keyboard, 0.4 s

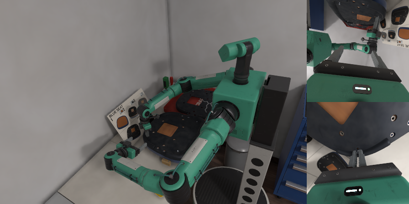R -144 1021 1098, 0 100 1, 37 1 -93, 7. L -170 838 843, 52 26 81, -84 0 54, 90. Base. Camera 1877, -5 56 83, 100 10 0

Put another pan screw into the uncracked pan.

R> f17 w2 x7
